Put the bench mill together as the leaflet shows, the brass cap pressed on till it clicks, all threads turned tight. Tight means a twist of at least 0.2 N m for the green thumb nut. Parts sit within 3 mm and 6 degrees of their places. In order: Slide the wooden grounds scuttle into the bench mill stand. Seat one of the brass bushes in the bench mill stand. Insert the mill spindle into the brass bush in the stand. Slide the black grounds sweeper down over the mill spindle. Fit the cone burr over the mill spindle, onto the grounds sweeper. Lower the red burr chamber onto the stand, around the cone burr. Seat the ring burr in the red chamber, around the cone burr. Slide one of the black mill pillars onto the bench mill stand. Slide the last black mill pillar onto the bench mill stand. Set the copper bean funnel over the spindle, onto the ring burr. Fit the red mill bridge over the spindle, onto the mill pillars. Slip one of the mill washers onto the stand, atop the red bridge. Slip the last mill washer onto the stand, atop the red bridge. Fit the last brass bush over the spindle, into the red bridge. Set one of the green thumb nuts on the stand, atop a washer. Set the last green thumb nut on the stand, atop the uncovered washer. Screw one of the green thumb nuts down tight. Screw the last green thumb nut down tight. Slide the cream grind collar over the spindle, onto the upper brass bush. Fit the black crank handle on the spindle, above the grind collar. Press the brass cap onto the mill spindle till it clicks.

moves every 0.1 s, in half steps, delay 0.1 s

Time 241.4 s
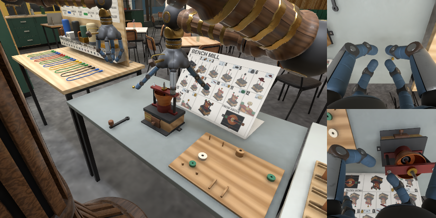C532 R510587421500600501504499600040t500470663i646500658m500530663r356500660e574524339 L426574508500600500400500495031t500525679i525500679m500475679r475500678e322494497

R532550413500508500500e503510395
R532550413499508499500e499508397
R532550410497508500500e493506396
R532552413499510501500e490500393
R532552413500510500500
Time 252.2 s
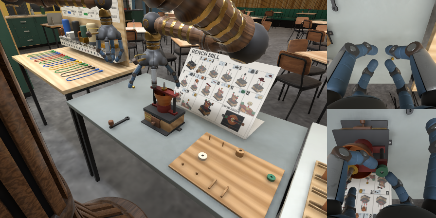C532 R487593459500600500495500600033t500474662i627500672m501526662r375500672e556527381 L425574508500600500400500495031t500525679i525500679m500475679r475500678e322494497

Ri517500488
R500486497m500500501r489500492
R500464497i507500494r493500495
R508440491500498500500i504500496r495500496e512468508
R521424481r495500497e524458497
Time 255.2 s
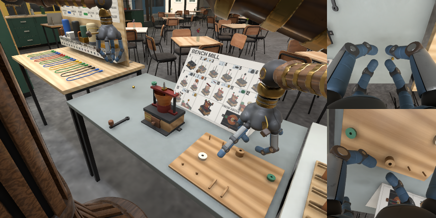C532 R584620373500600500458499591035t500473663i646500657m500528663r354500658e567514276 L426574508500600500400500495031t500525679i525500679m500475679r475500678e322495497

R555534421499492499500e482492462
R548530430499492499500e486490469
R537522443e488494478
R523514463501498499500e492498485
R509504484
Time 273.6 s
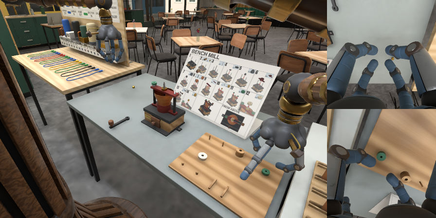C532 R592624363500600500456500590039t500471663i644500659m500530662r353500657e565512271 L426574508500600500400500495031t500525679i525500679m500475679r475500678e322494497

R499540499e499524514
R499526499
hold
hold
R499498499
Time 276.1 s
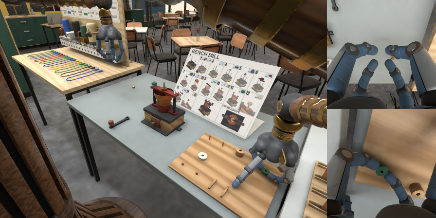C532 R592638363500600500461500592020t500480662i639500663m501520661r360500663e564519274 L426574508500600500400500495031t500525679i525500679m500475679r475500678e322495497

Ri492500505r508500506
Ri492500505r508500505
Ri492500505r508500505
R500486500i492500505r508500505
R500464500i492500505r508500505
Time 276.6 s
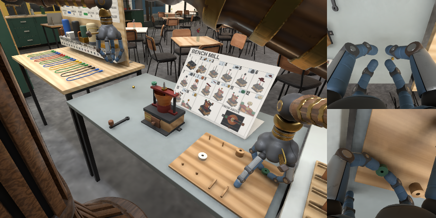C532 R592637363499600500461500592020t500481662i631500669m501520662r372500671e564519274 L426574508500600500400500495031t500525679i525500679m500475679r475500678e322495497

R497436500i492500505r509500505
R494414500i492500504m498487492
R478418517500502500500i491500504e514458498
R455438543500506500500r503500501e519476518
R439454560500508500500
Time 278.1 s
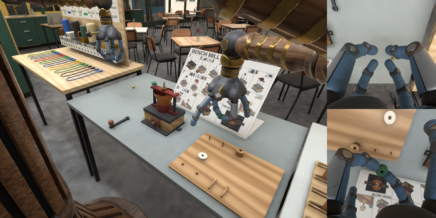C532 R552600403500600500478500598020t500481662i616500677m500520662r384500677e576517304 L426574508500600500400500495031t500525679i525500679m500475679r475500678e322494497

R430466566500508500500
R431466567501510501500
R431466564501508501500e499510595
R431466564500508500500e497504599
R431466564500508500500e492504602
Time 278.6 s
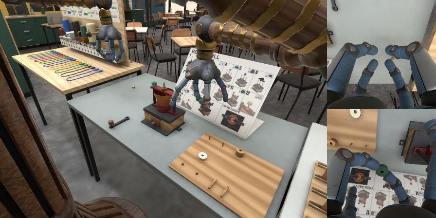C532 R533590421500600500486500599020t500481662i616500677m500520662r384500677e577519330 L426574508500600500400500495031t500525679i525500679m500475679r475500678e322494497

R431468564501508501500e487502600
R431468564501508501500
R446482551501506501500
R464506532503504500500
R482516513
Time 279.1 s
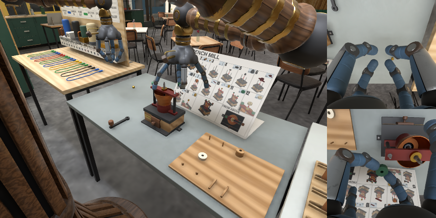C532 R516584438500600500494500600020t500481662i616500677m500520662r384500677e573521352 L425574508500600500400500495031t500525679i525500679m500475679r475500678e322494497

hold
R500500497500500500500
hold
hold
R496502496
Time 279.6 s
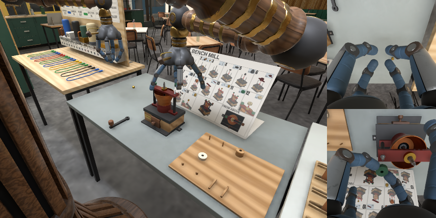C532 R514586439500600500495500600020t500481662i616500677m500520662r384500677e572522353 L426574508500600500400500495031t500525679i525500679m500475679r475500678e322494497

R491508490
R488512487
R489512488
R493512490
R496512493
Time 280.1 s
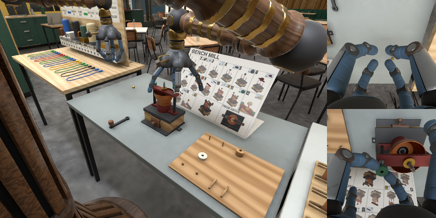C532 R512589438500600500494500600020t500481662i616500677m500520662r384500677e571524352 L425574508500600500400500495031t500525679i525500679m500475679r475500678e322494497

R499510496
hold
hold
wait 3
R502498496
hold
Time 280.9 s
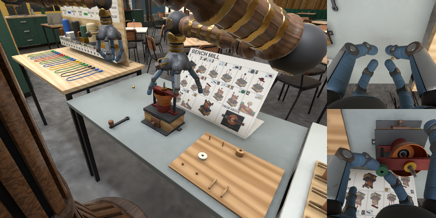C532 R512590437500600500494500600020t500481662i616500677m500520662r384500677e571525352 L425574508500600500400500495031t500525679i525500679m500475679r475500678e322494497

hold
R500500497
R500504497
R500506497
R500508497
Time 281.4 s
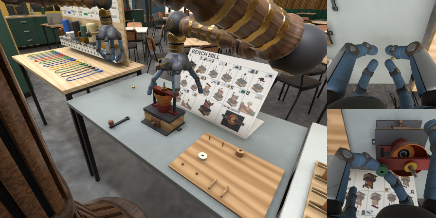C532 R512591437500600500494500600020t500481662i616500677m500520662r384500677e571525351 L425574508500600500400500495031t500525679i525500679m500475679r475500678e322494497

R500508497
R500506497
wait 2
Rt500504497m499493496 Lt500501500i502500500m500498500r498500500
Rt500500501m500499500
Rt500499500m500501500
Rt500498500m500501500 Lt500501500
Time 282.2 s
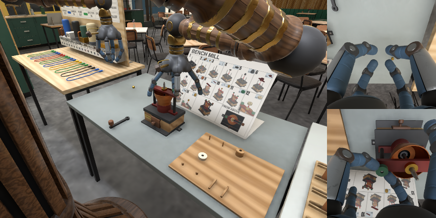C532 R512592437500600500495500600022t500480662i616500677m500522662r384500677e571526351 L425574508500600500400500495033t500526679i526500679m500473679r474500678e322494497

Rt500498499m500502499
Rt500497500i502500499m500503500r498500499
Rt500494500i513500493m500506500r487500493
Rt500495501i517500491r480500489
Ri521500487m500503501r480500488
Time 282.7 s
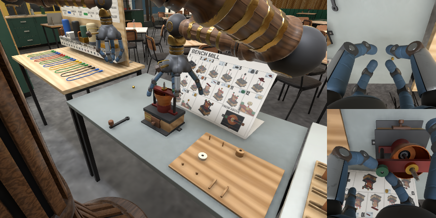C532 R512593437500600500494500600034t500474662i626500672m500527662r373500671e571526351 L425574508500600500400500495034t500527679i527500679m500473679r473500678e322494497

Rr484500489
R500486497i511500492r489500491 L511498488500494500500
R500466497i507500495e508480506 L528498475500482500500
R512452486i505500496r496500496 L548496457501468499500
R530448468i504500497 L564496445501458499500
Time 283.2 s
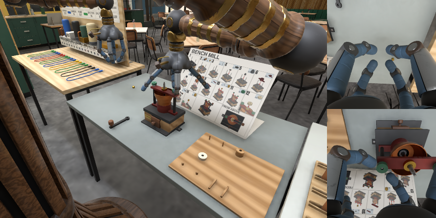C532 R513587436501600500494500600036t500473663i643500660m500528663r356500659e572522351 L431573504501600500402501481034t500527679i527500679m500473679r473500678e327497500

R548458449 L573496437500452500500
R560474435 L576494435499452501500e587530535
R568486429 L576494435500452500500e590526532
R569488427e517480402 L576496435500450500500
R568488426e511478401 L573496435500450500500
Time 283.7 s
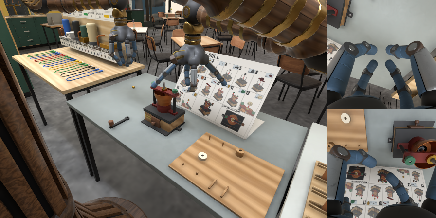C532 R529580420500600501494499600036t500473663i646500658m500528663r354500658e578517328 L452573487500600500421500439034t500527679i527500679m500473679r473500678e350506508

R568488426e505478401 L573496437500450500500
R569490427e501478402 L573496437500450500500
R569488427e495478408 L574496436500450497500
R568488429e491478409 L574498436500450497500e603510507
R568488429e485476411 L573496437500450500500e607488512
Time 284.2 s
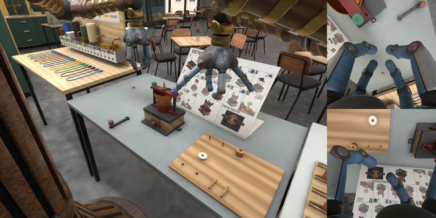C532 R548577400500600501494499600036t500473663i646500658m500528663r354500658e577511299 L473572470500600500458500409034t500527679i527500679m500473679r473500678e378513511

R568488429e483476416 L571496439500450500500e605498500
R566488430e479476420 L573496437500450497500e601518487
R557490438e480480432 L571496436500450497500e600500488
R547490450e483484451 L570496437500450497500e601478490
R529494469e490490471 L570496440499452499500e597490480
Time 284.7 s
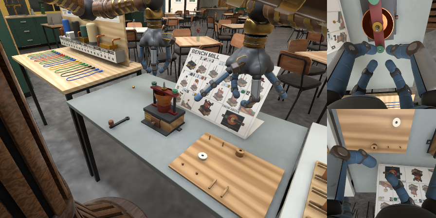C532 R566574382500600501494499600036t500473663i646500658m500528663r354500658e571506278 L493571452500600501505501400034t500527679i527500679m500473679r473500678e407511509

R509496486e498494491 L571498442499452499500e594512470
R499498499 L567510443500452497500e587522462
L562528447500456497500e570532461
L545542460500468497500e547534466
L521550478500484497500e518532478
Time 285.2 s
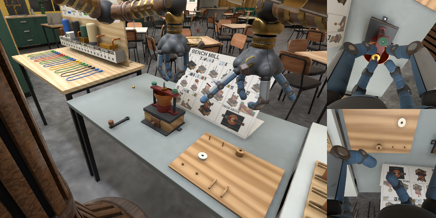C532 R568574381500600500494500600036t500473663i646500658m500528663r354500658e571505277 L511577438499600500545501411034t500527679i527500679m500473679r473500678e429516500

L503538495500494497500e502522490
L497516500
hold
hold
hold
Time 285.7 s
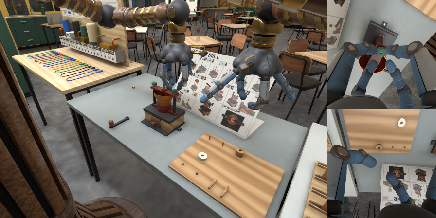C532 R567574381500600500494500600036t500473663i646500658m500528663r354500658e571505277 L512582437500600500547500412034t500527679i527500679m500473679r473500678e429519498

hold
hold
R494498503 L494500503
hold
L496498501
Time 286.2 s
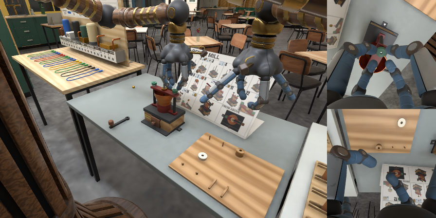C532 R567574381500600500495500600036t500473663i646500658m500528663r354500658e571505277 L512582437500600500547500412034t500527679i527500679m500473679r473500678e428519499

hold
hold
Rt500497500m500502500 L496510498t500498500i499500500m500502500r501500500
Rt500495500m500505500 L496520498t500497498i495500498m500505498r504500498
Rt500495500 L496522501500502500500t500499500i499500500m500502500r501500500
L497520503
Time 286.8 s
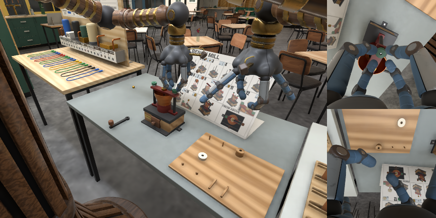C532 R567574381500600500494500600042t500469663i646500658m500531663r354500658e571505277 L512585437500600500547500412029t500525678i524500678m500476678r475500678e427521498

L497518500
L496514498
L496512498
L497510500
Le501496501
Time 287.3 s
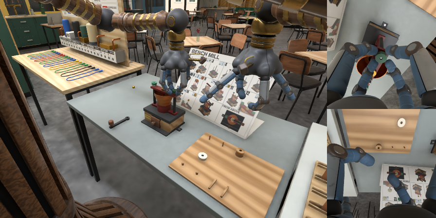C532 R567574381500600500494500600046t500467663i646500658m500533663r354500658e571505277 L512589437500600500546500411031t500526679i525500679m500475679r475500678e427524497

hold
hold
L497502500m500498501
hold
Lm501498501
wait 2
L497498500m501497501
L497494500m501497502
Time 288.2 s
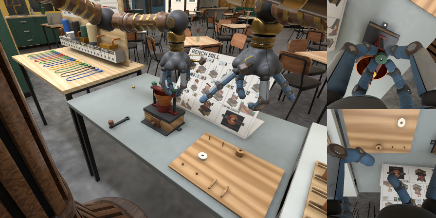C532 R567574381500600500494500600046t500467663i646500658m500533663r354500658e571505277 L512590437500600500546501411030t500526679i525500679m500476678r475500678e427523498

hold
Lm500500501
Lm499501499
Lm499502499
Lt500497500i498500500m500505499r502500500
Lt500495500i495500500m500506500r504500501
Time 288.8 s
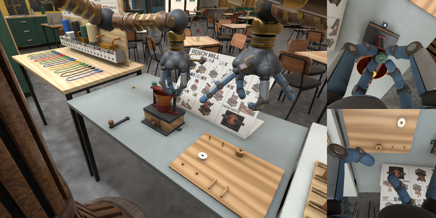C532 R567574381500600500494500600046t500467663i646500658m500533663r354500658e571505277 L512589437500600500546500411030t500525679i525500679m500475679r475500678e427523498

Lt500495500
Lt500495500i495500500m500506500r505500500
Lt500499500i499500500m500501500r506500500
Lm500500499r506500499
Lt500496498i495500498m500507497r505500498
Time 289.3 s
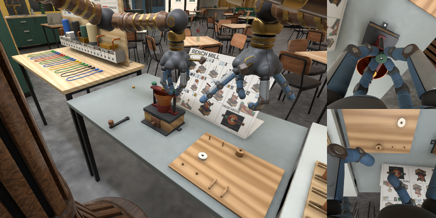C532 R567574381500600500494500600046t500467663i646500658m500533663r354500658e571505277 L512589437500600500546500411023t500521679i522500680m500478680r480500680e427523498

Lt500492496i489500494m500512494r508500494
Lt500492496i488500494m500513494r509500494
L497498500500506500500
L497498500500514500500i490500495
L497498500500532500500
L497498500500550500500m501512494r510500495e507476507
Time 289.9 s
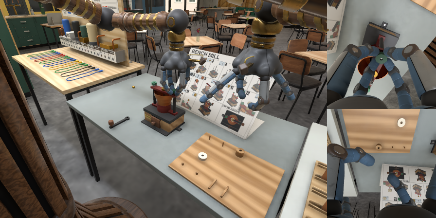C532 R567574381500600500494500600046t500467663i646500658m500533663r354500658e571505277 L512589437500600500535500406021t500520679i520500679m500480679r480500679e427521498

L497498500500572500500t500492496i489500495
L497498500500588500500t500491495i487500493m501514492r513500493e511460512
L497498500500594500500t500490495i486500493m501515492
L497498500500596500500e512458511
L497496500499598499500
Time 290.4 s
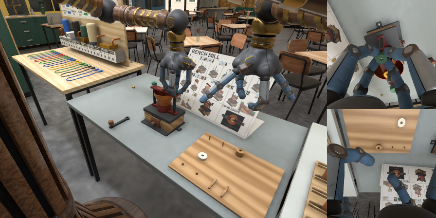C532 R567574381500600500494500600046t500467663i646500658m500533663r354500658e571505277 L512589437500600501456501410020t500520679i520500679m500480679r480500679e430511501

L496496498499598501500e509464508
L499498499499596501500e512464505
L499498499500596500500
L496496498500596500500e513468502
L496496498500598500500
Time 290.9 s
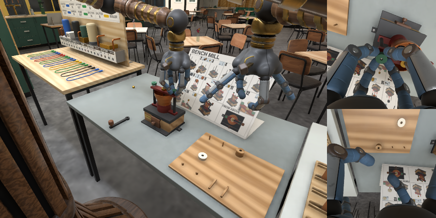C532 R567574381500600500494500600046t500467663i646500658m500533663r354500658e571505277 L512589437500600500402500481020t500520679i520500679m500480679r480500679e432501503

L497496500500598500500e514464501
L497496500500596500500
L496496498500596500500e513468499
L496496498500596500500
L496498498500596500500
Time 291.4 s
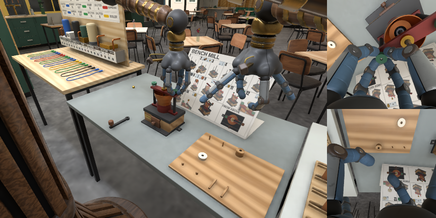C532 R567574381500600500494500600046t500467663i646500658m500533663r354500658e571505277 L512589437500600500426500567020t500520679i520500679m500480679r480500679e435493503

L497496500500598500500e513474496
L497496500500598500500
L496496498500596500500
L496496498500596500500e510478496
L496496498500596500500
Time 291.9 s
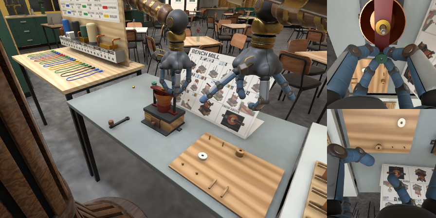C532 R567574381500600500494500600046t500467663i646500658m500533663r354500658e571505277 L512589437500600500510500600020t500520679i520500679m500480679r480500679e437486503

L496496498500594500500e510480496
L496496498500594500500
L497496500500594500500e512478495
L497496500500592500500
L496496498500592500500e506484497
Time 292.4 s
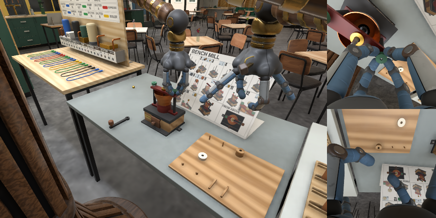C532 R567574381500600500495500600046t500467663i646500658m500533663r354500658e571505277 L512589437500600500584500554020t500520679i520500679m500480679r480500679e439481502

L497496500500592500500m502514493r513499493
L497496500500592500500e506484497
L497496500499592499500
L497496500500586500500e504486496
L497496500500554500500
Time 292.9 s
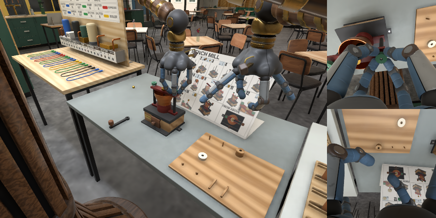C532 R567574381500600500494500600046t500467663i646500658m500533663r354500658e571505277 L512589437500600500596500471020t500520679i520500679m500480679r480500679e441477501

hold
hold
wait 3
L497494500
hold
Lm501515493r513501494
